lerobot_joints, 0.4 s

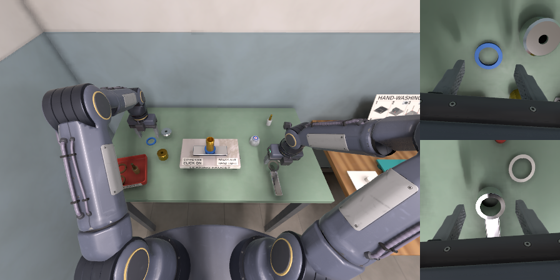R joints 17 21 9 119 -42 32 25, 419 -275 70, 19 0 -98, -2 -100 0, 72. L joints -3 49 -19 73 -7 56 -6, 575 292 55, 0 0 -100, 0 -100 0, 72. Torso joints 506. Base. Head 0 52. Camera 48 0 692, 61 0 -79, 0 -100 0
{"right_j1.pos": 16.6, "right_j2.pos": 21.2, "right_j3.pos": 8.8, "right_j4.pos": 119.4, "right_j5.pos": -41.8, "right_j6.pos": 32.2, "right_j7.pos": 24.9, "right_grip.pos": 66, "left_j1.pos": -2.9, "left_j2.pos": 48.7, "left_j3.pos": -18.9, "left_j4.pos": 73.1, "left_j5.pos": -6.7, "left_j6.pos": 56.5, "left_j7.pos": -5.9, "left_grip.pos": 65, "t1.pos": 505.8, "forward.pos": 0.0, "left.pos": 0.0, "turn_left.pos": 0.0, "pan.pos": -0.1, "tilt.pos": 52.0}

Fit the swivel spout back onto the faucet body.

{"right_j1.pos": 14.7, "right_j2.pos": 27.1, "right_j3.pos": 3.7, "right_j4.pos": 120.3, "right_j5.pos": -48.4, "right_j6.pos": 25.3, "right_j7.pos": 30.6, "right_grip.pos": 66, "left_j1.pos": -2.9, "left_j2.pos": 48.7, "left_j3.pos": -18.9, "left_j4.pos": 73.1, "left_j5.pos": -6.7, "left_j6.pos": 56.5, "left_j7.pos": -5.9, "left_grip.pos": 65, "t1.pos": 505.8, "forward.pos": 0.0, "left.pos": -0.1, "turn_left.pos": 0.0, "pan.pos": -0.2, "tilt.pos": 51.9}
